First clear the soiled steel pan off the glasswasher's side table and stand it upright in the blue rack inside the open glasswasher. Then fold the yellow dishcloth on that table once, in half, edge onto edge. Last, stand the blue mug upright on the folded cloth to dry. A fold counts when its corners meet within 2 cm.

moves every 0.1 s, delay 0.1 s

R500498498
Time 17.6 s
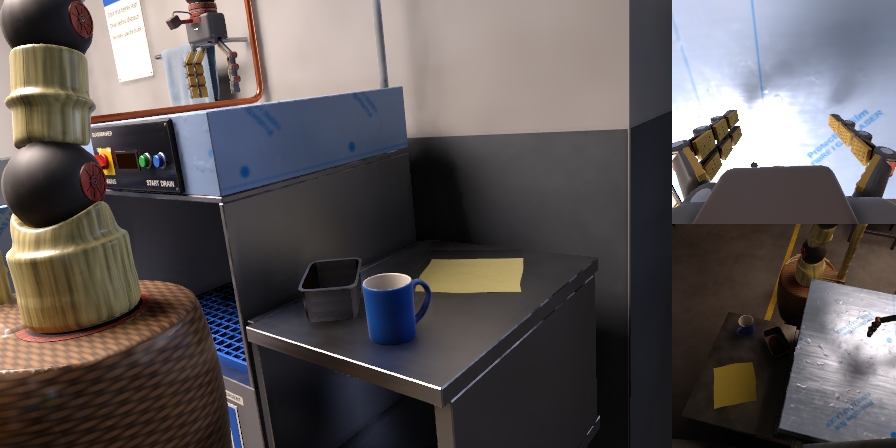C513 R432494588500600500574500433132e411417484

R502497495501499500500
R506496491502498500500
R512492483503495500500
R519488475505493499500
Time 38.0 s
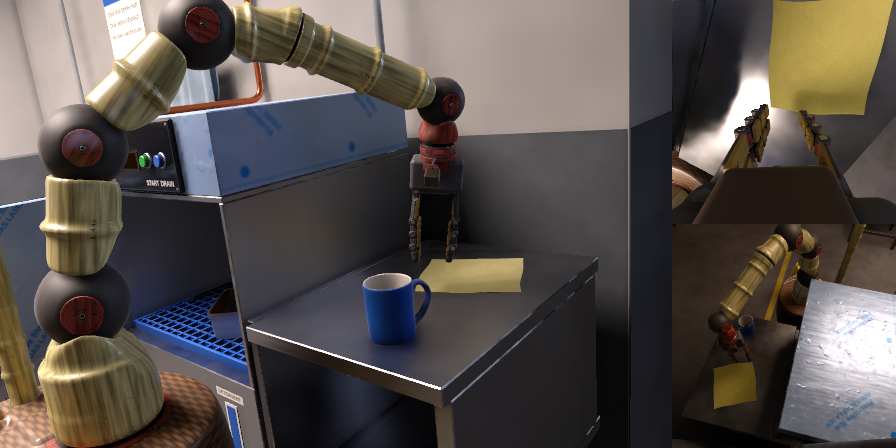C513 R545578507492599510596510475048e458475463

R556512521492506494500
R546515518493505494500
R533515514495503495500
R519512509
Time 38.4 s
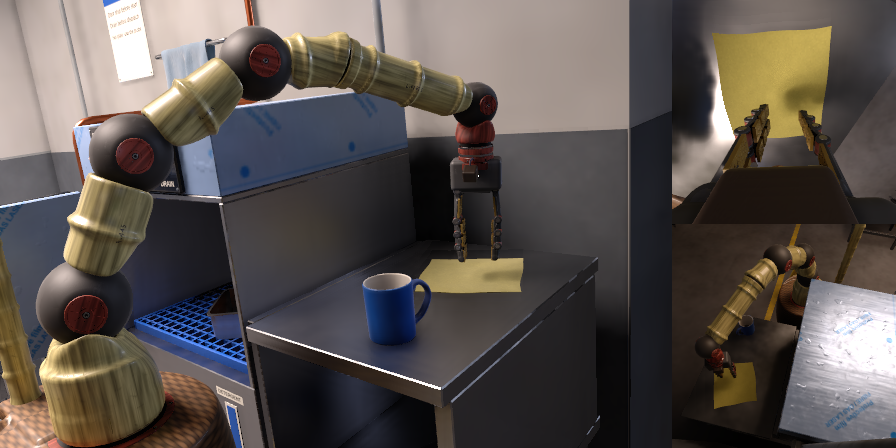C513 R566585516499600500595501468048e473487472

R508508504
R502503501
hold
hold
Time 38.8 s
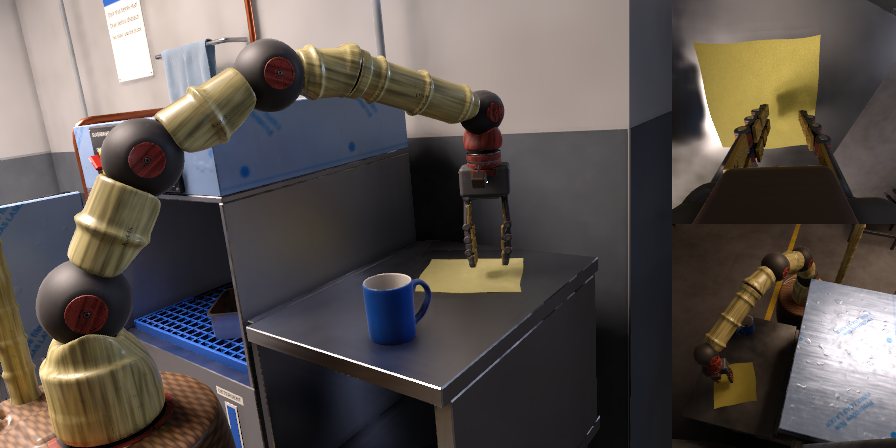C513 R568587516500600500595500468048e475490473

hold
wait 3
R497502500
R496509498
R495514497
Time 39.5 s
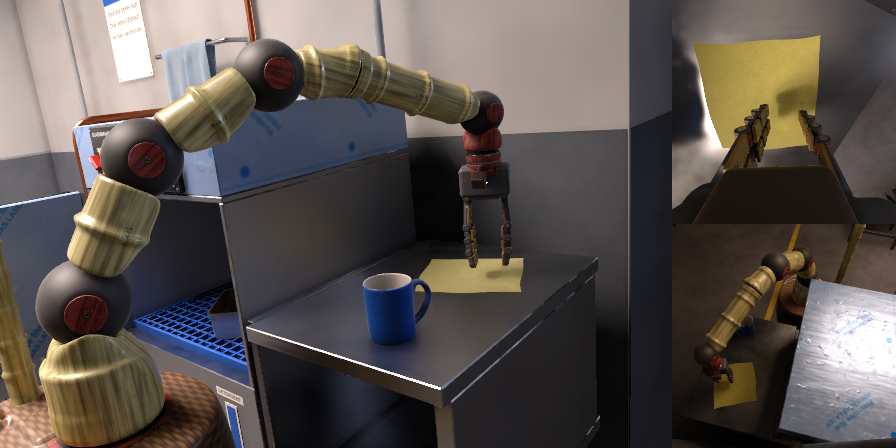C513 R567588516500600500595500468048e475490473

R496513496
R497509498
R498504499
R498501500
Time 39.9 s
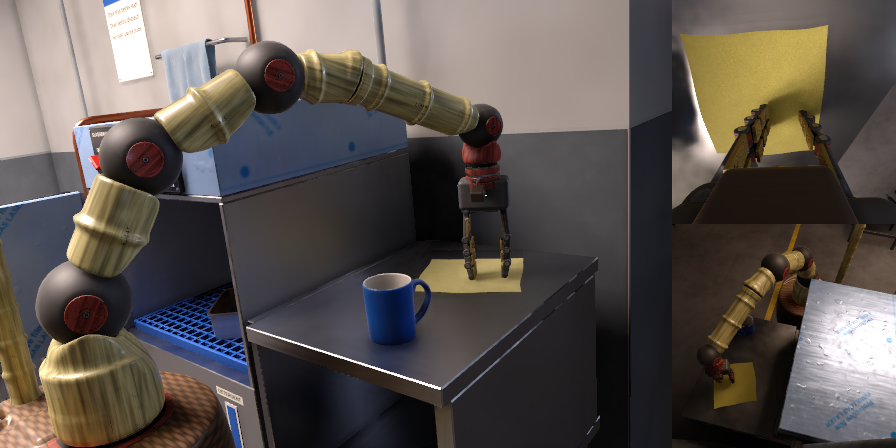C513 R566594515500600500595500468048e475491473

R498501500
R498501498
R498501495
R498501488500502500500
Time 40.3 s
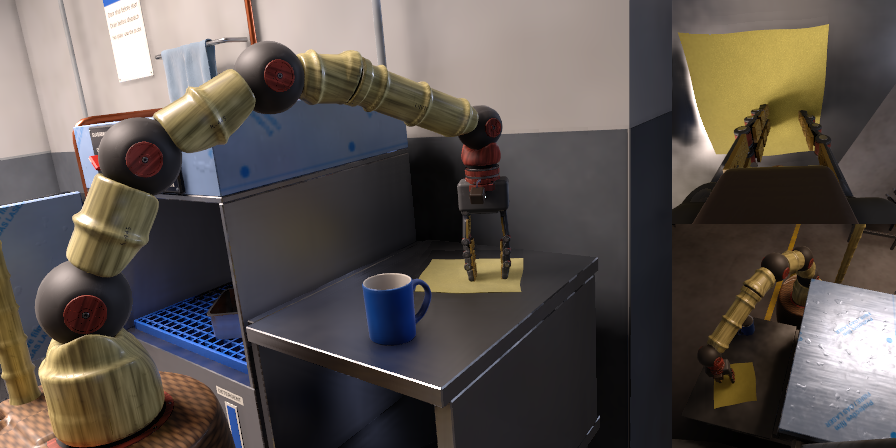C513 R566594514500600500595500468048e475490473

R498501480500504500500
R498501472500508500500
R498501466500513500500
R498501463500517500500
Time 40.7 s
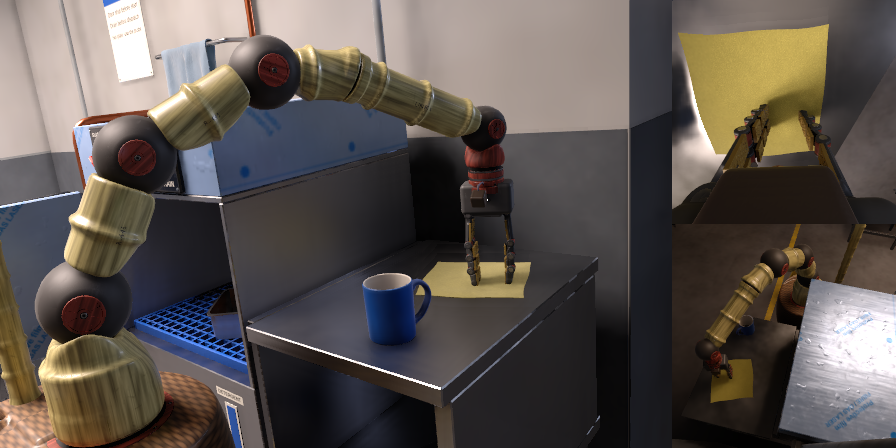C513 R566594504500600500591500458048e473488468

R499501463500518500500
R499501464499517501500
R498501463499516501500
R498501465499512500500
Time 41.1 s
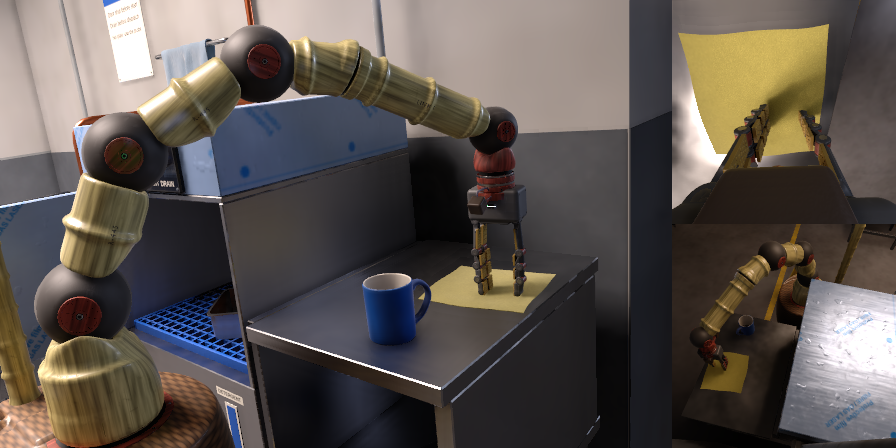C513 R567594488500600500577500436048e473485461

R498501468500507500500
R498501475500503500500
R498501483
R498501490
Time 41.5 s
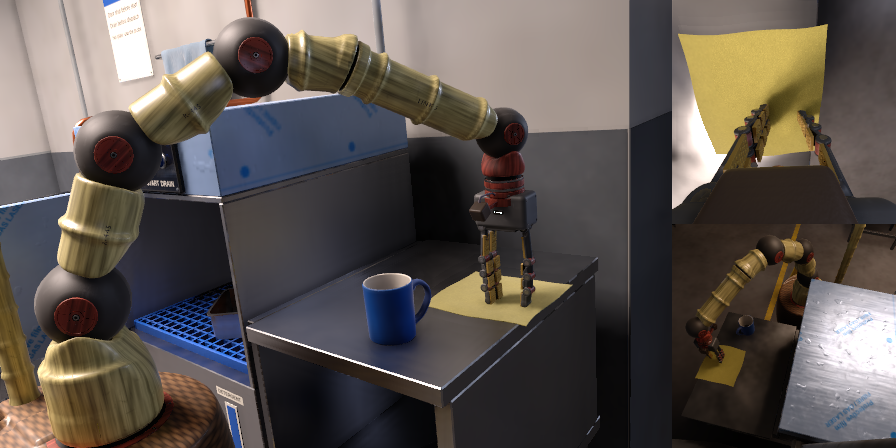C513 R567594480500600501574500433048e472484457

hold
hold
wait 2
R499501498
R501501497
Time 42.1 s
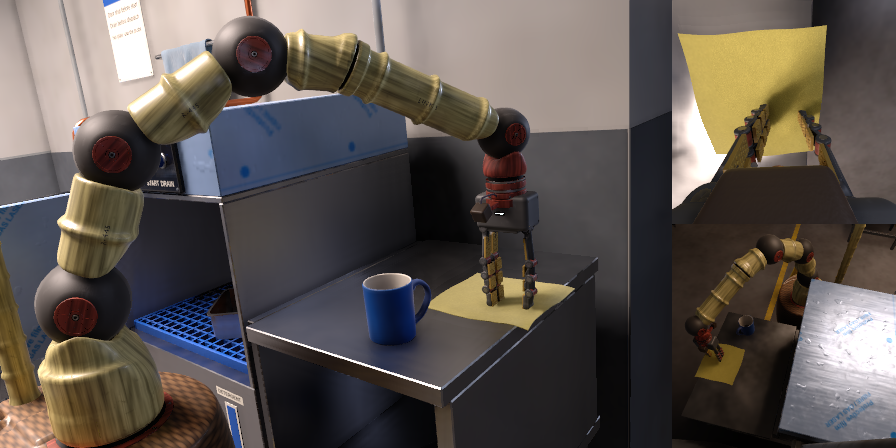C513 R567594479500600500574500433048e472484456

R501501497
R501500498
R500496498502500502500
R501491497505500504500
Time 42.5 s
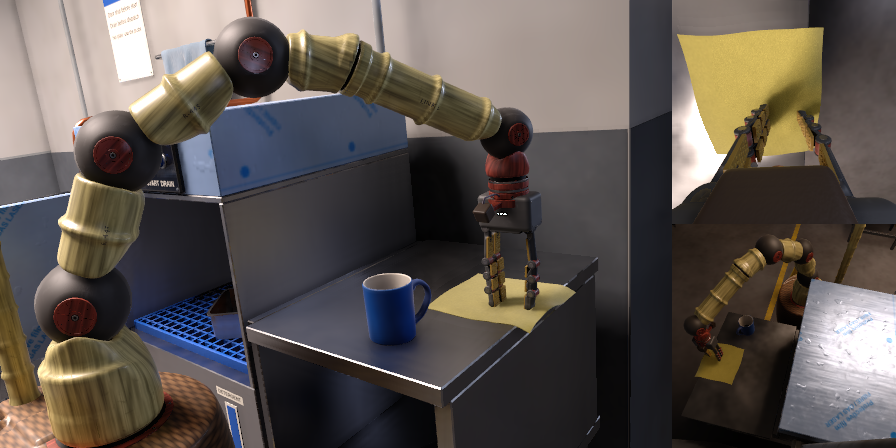C513 R568593478499600501574502433048e473484455

R504485492511501507500
R507483487517501510500
R510486482522501513500
R513491480525502515500
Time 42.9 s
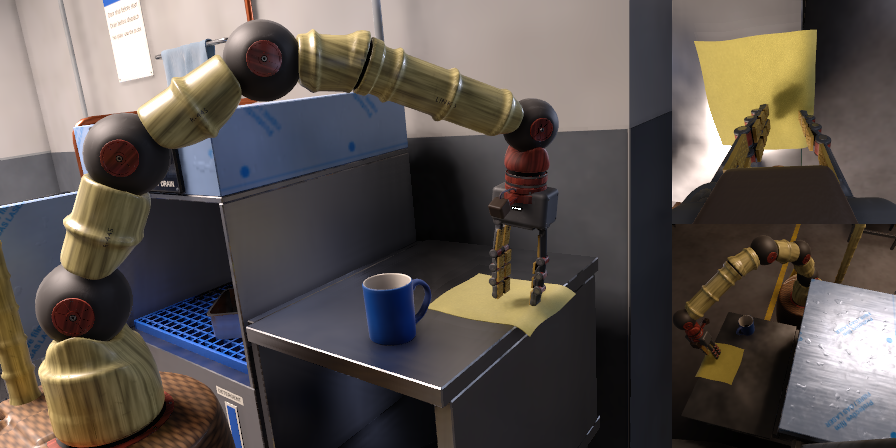C513 R570589474488598518572521434048e481489448

R515496478527504516500
R515500478527504517500
R514506478526505517500
R513512480525506517500
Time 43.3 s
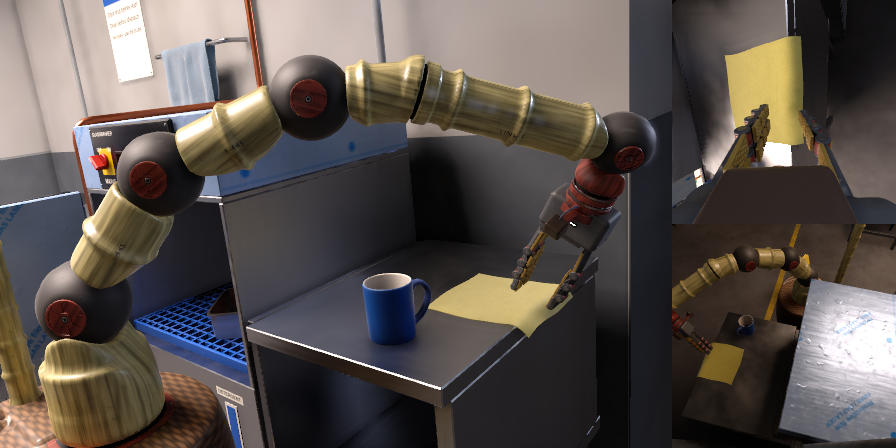C513 R577588465469580551560558445048e498509433

R508519486522505515500
R501523493519504514500
R491519505513503511500
R483513512508502507500
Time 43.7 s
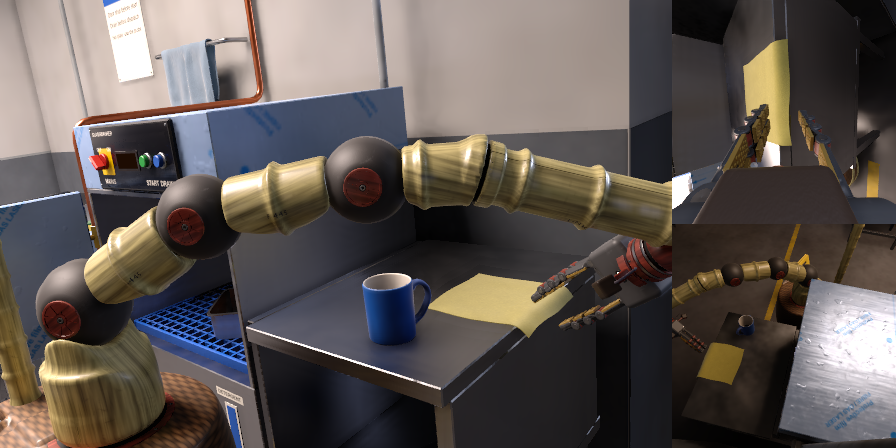C513 R580596460459554573541583462048e507532424

R480504516504501503500
R483500513502500501496
R491494507
R497490501500500500488
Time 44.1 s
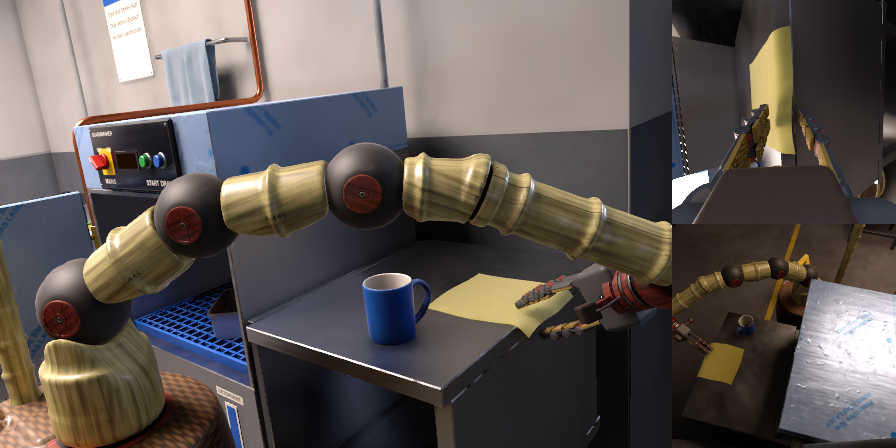C513 R573599466457548576537587466048e505527426

R501487498
R502487496500500500482
R502488497
R501490498500500500487
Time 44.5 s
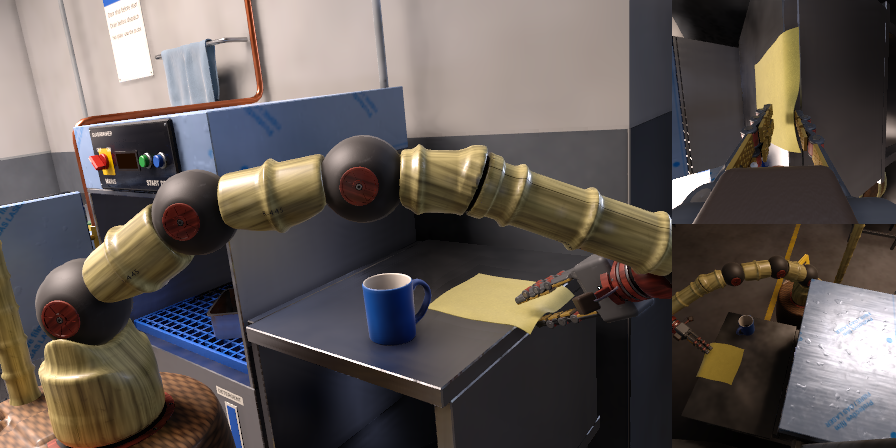C513 R575594465457548576537586466028e505526426

R501494499
R500499498500500500484
R500502498
R500503499500500500486
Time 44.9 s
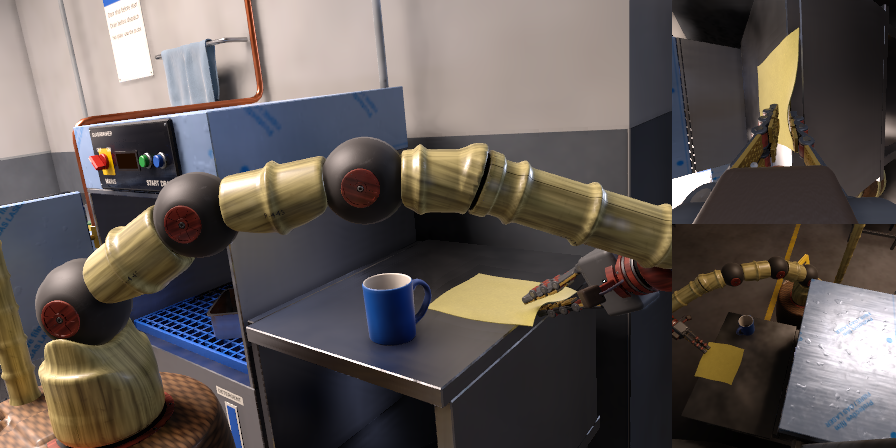C513 R576594464457548576537587466007e506528425

R500502499
R499503499
hold
hold
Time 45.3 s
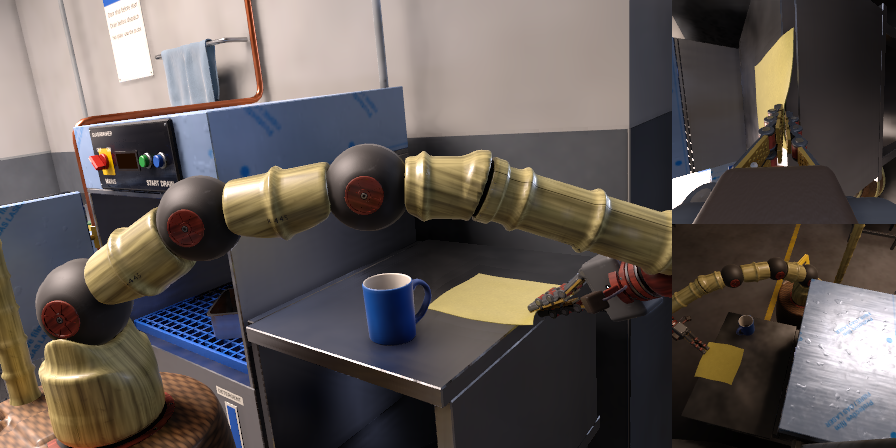C513 R576595464457548576537587466002e506529425

hold
hold
hold
hold
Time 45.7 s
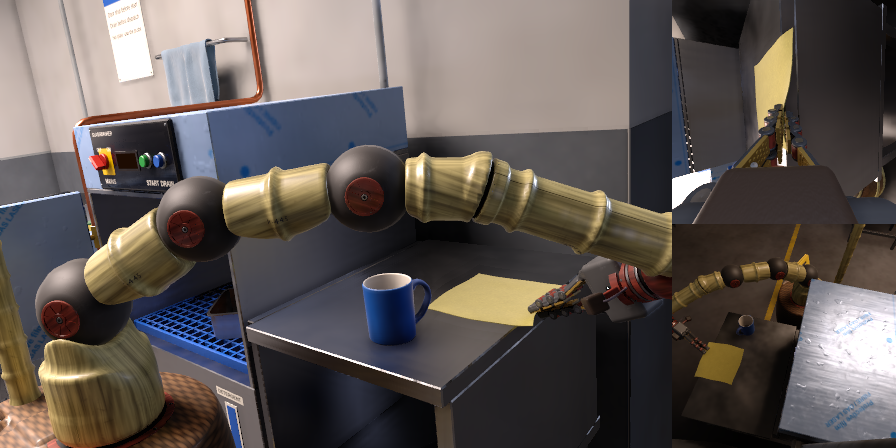C513 R576595464457548576537587466002e506529425

hold
hold
R497495500498500498500
R496490500495500495500
R495483502491500490500
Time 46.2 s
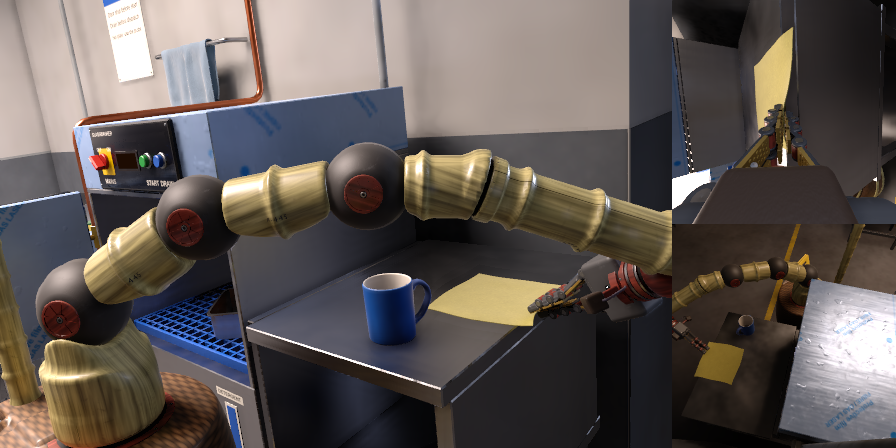C513 R576594464458551575539585464002e505526426

R494478504487500486500
R492475506483500482500
R490476508480499479500
R487478510479499478500
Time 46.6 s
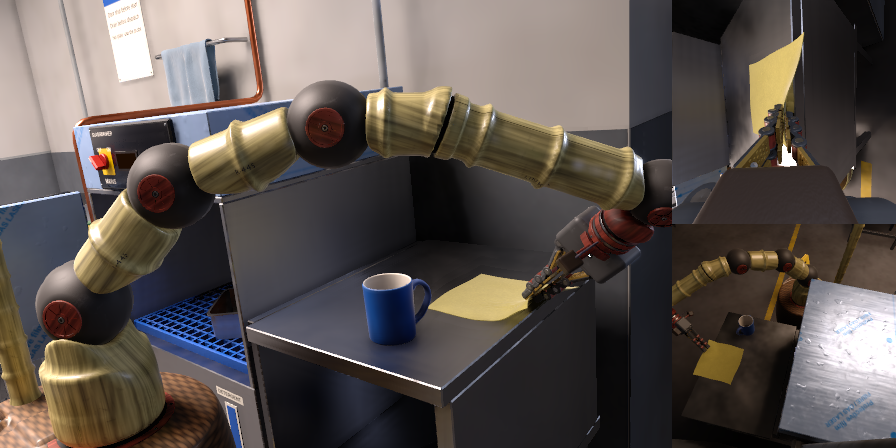C513 R573586466473574562557564448002e491501432

R485482512479500478500
R483486513479500479500
R482488515479500479500
R481491517479500479500
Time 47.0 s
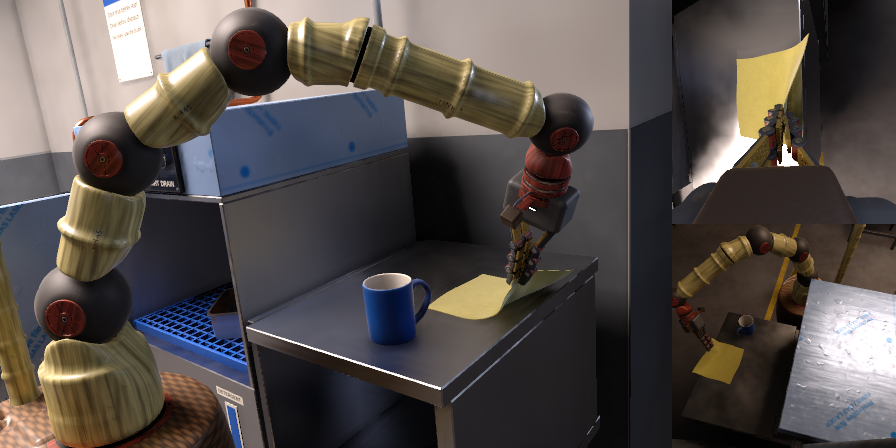C513 R566580472503594534572522434001e469479442

R479493518480500479500
R478496518480500479500
R477498518481500479500
R479500518483500482500
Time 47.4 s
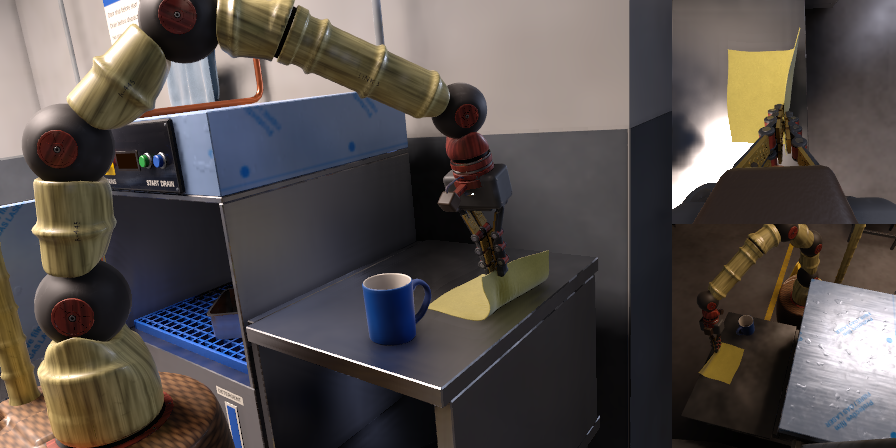C513 R559579479528595511573487433001e446468450

R480502518485500485500
R482504517487500487500
R482505516489500488500
R481507516490500489500
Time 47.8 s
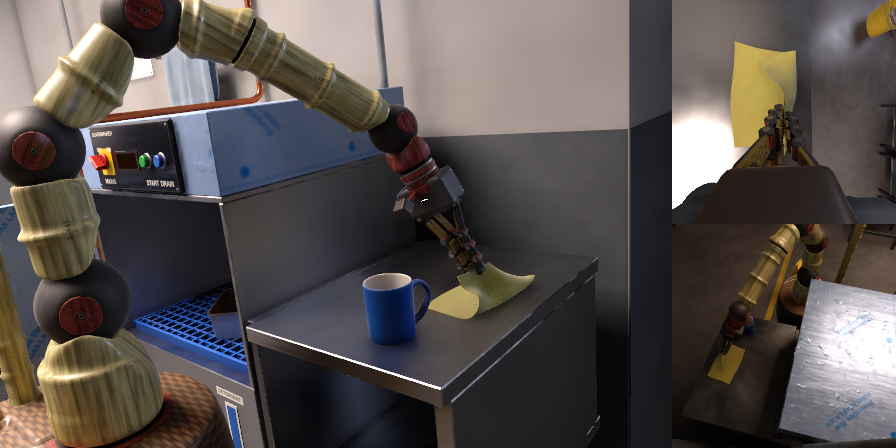C513 R551581486546588494568460438001e435466454

R480509516490500489500
R479515518491500490500
R479518518493500492500
R484516514
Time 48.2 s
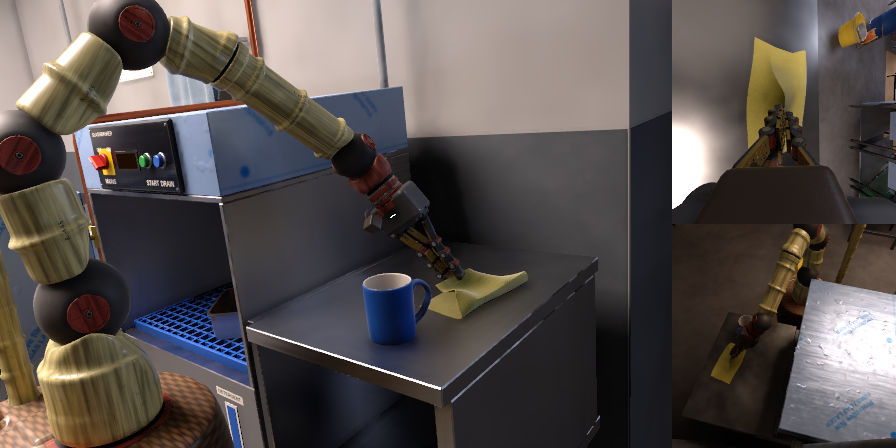C513 R543587494558580484561444444001e430471458

R490511508499500498500
R495505503
hold
hold
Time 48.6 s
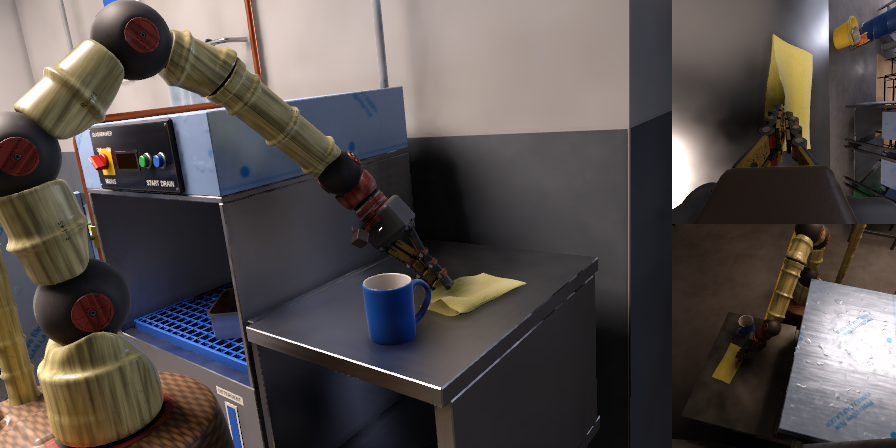C513 R540591496559579483560442445001e430473460

hold
hold
hold
R501499498
hold
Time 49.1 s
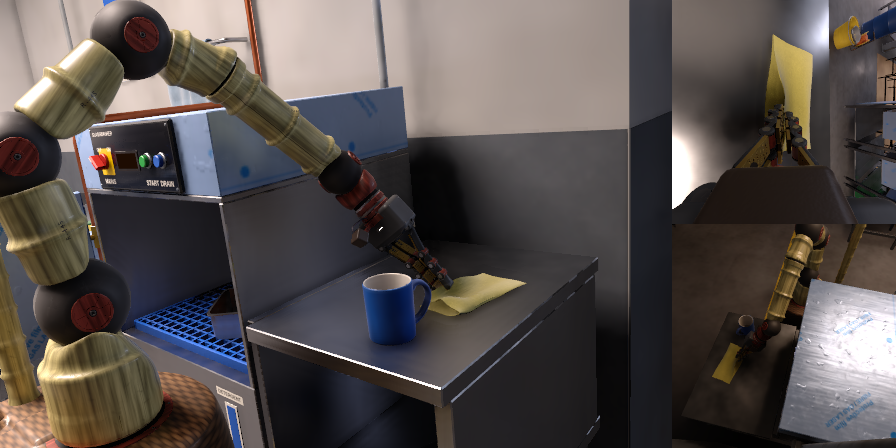C513 R540591496559579483561443445001e430473460

hold
hold
R498498501
R497498502
R496498503
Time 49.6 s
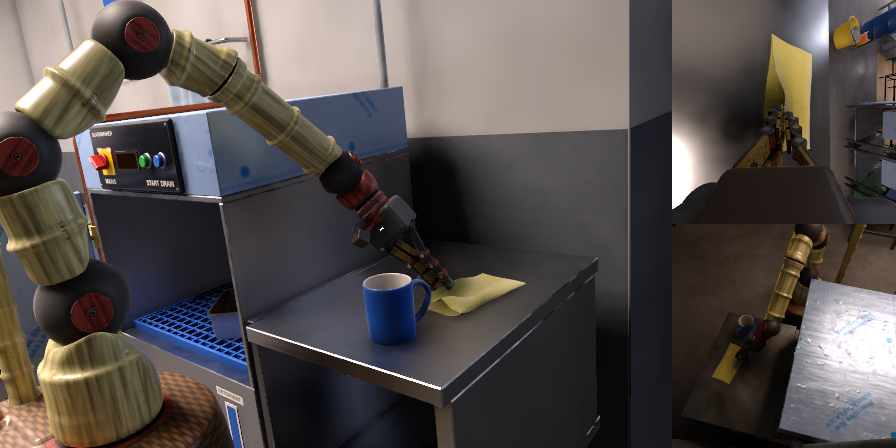C513 R540591496559579483561443445001e430473460

R496498502500500500510
R497498501
R498497500500500500518
R497495501
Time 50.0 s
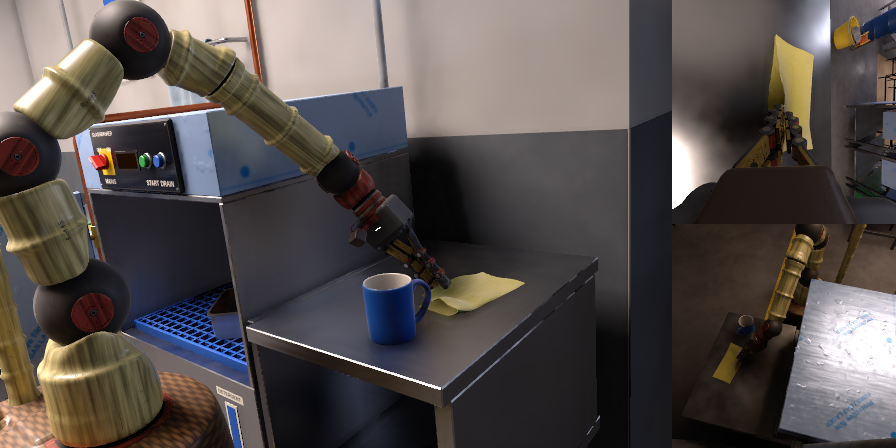C513 R539590497559579483561443445002e430472460

R495491503500500500530
R492488506502500503500
R489485508505500505540
R489479504504501506540
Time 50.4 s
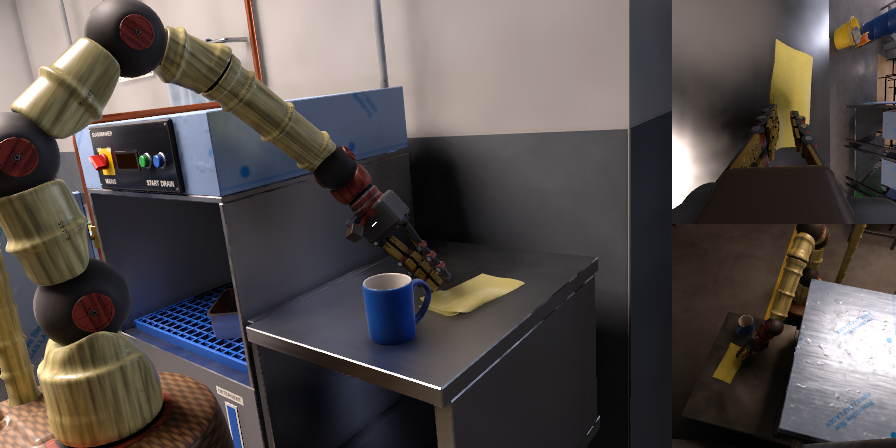C513 R537587499557580484562445444030e427470459

R488472496502501506540
R484466483502503510540
R479463470502505514540
R475463458504507518540
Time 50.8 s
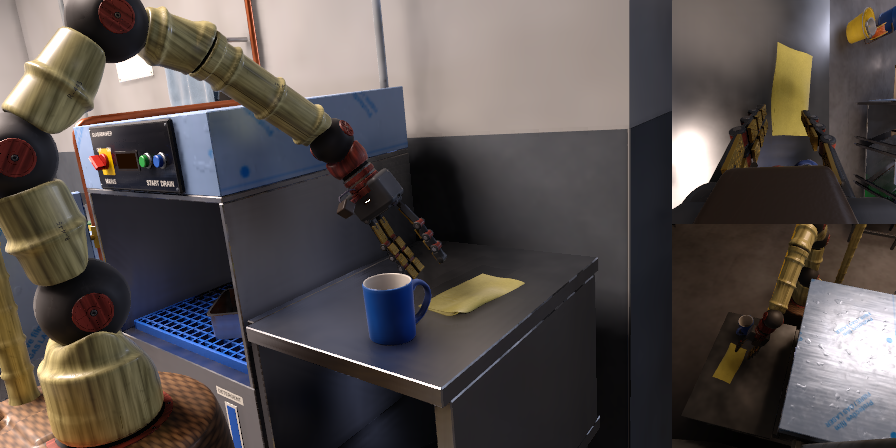C513 R531576496548587486566454440066e421463453

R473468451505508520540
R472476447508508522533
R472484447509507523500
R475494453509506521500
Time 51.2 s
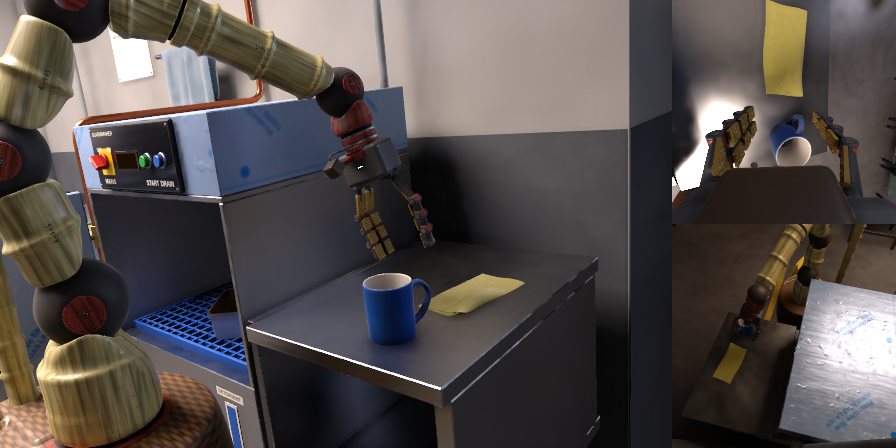C513 R520564476521597491569479431101e415458445

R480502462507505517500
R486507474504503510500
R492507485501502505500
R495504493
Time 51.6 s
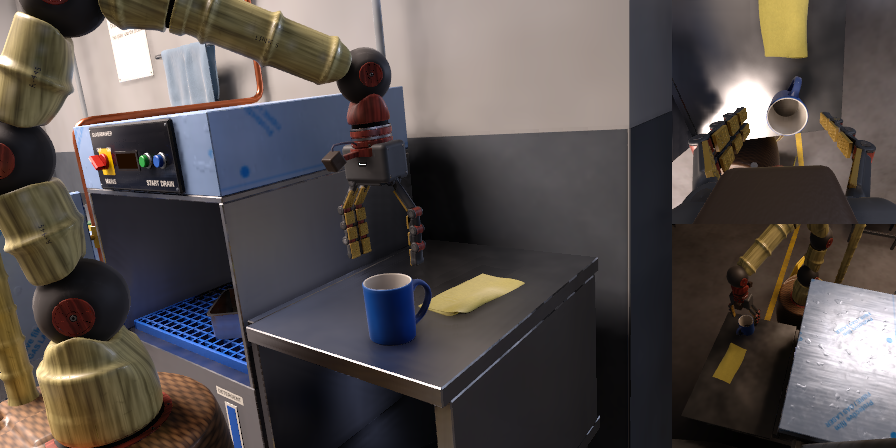C513 R514566463501600500567499426112e417458443

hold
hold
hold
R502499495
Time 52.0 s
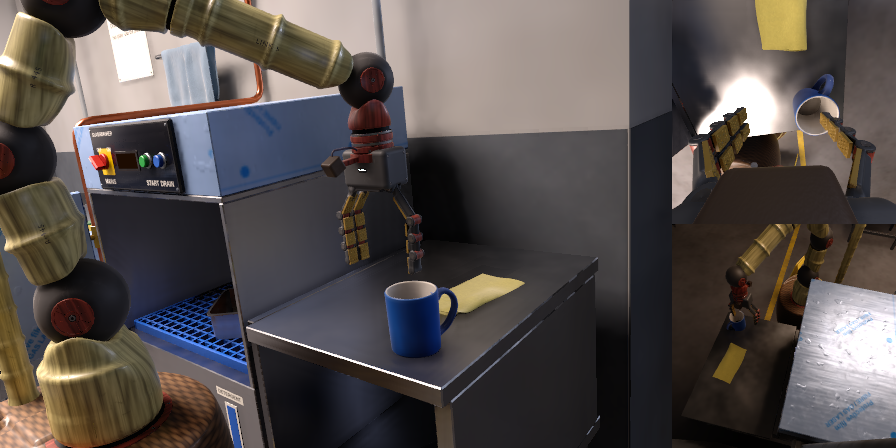C513 R513567462500600499567500426112e418458443

R505499489
R511500479
R516502472
R516509473
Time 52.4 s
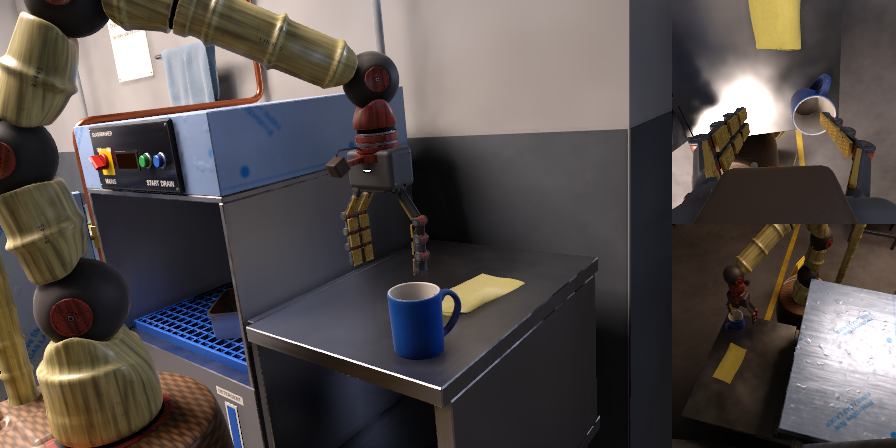C513 R517567454500600500567500426112e421458442

R512516479
R505525489
R501527496
R498523500
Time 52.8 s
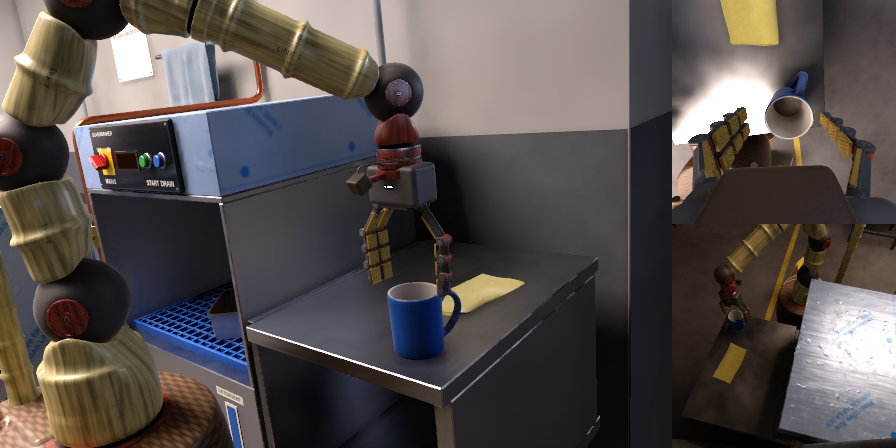C513 R521575449499600500567500426112e428461442

R498515500
R498506500
hold
hold
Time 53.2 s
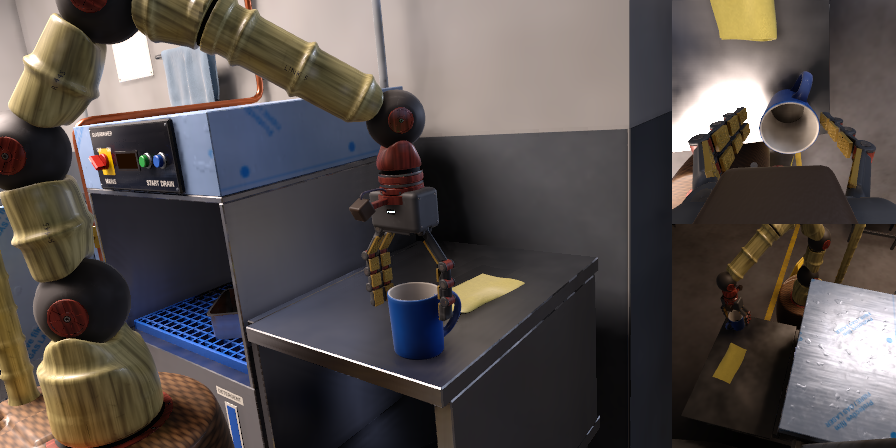C513 R521581449500600499567500426112e429461442

R499499500500500500460
R499499500500500500460
R499499500500500500460
hold
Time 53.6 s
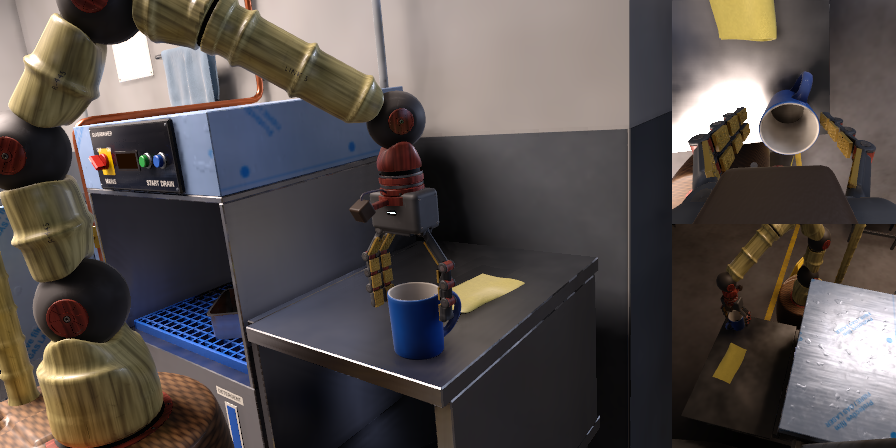C513 R521581449500600499567500426112e429461442

hold
R498498500500500500460
R498498500500500500462
hold
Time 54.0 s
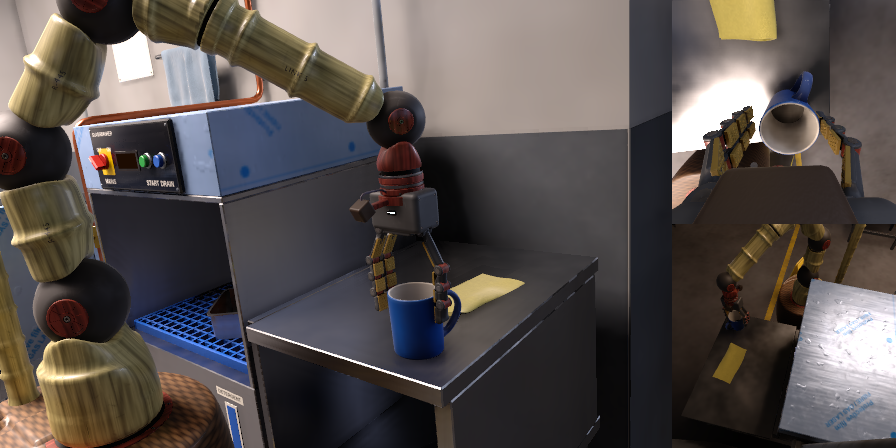C513 R521581449500600499567500426084e429461442

hold
hold
hold
hold
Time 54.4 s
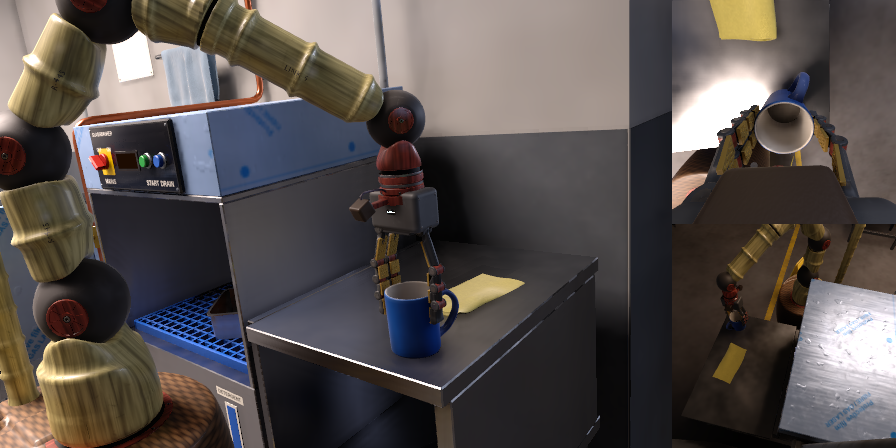C513 R521581449500600499567500426076e429461442

hold
hold
hold
hold
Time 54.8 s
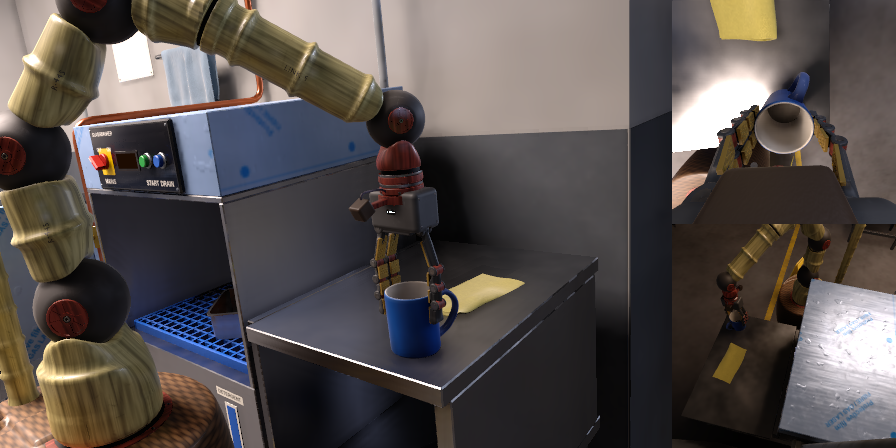C513 R521581449500600499567500426076e429461442

R500494501
R502488504
R509480513
R515475522
R522475534
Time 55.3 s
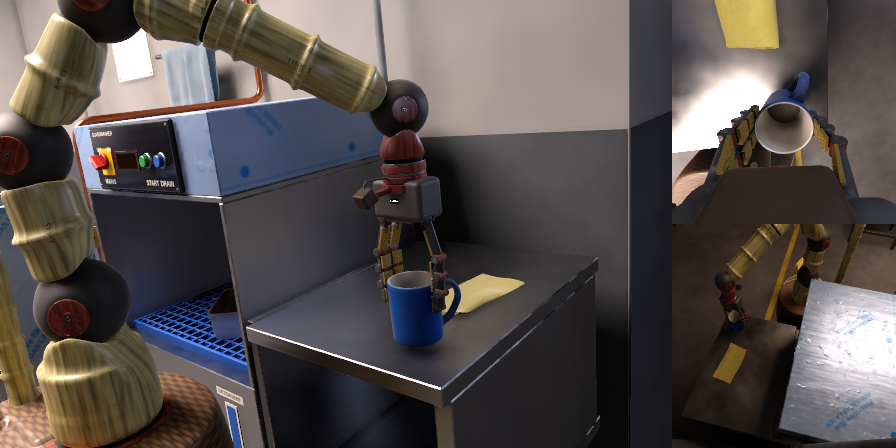C513 R525575454499600499567500426076e430461443

R528479542
R531485546
R532489547
R531494548
